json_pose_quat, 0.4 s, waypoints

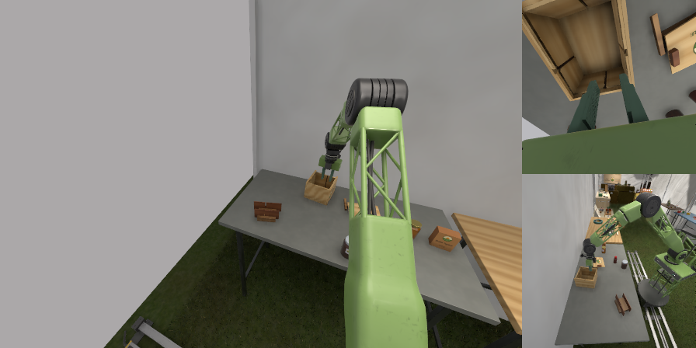R 960 -131 147, 0 0 -100, -49 -87 0, 34. Base. Camera 29 200 775, 84 5 -54, 5 -100 0
{"arm": {"position": [0.960, -0.131, 0.147], "rotation": [0.001, -0.968, 0.251, 0.001], "gripper": 0.034}, "base": [0.000, 0.000, 0.000]}

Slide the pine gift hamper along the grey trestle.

{"arm": {"position": [0.944, -0.161, 0.128]}}
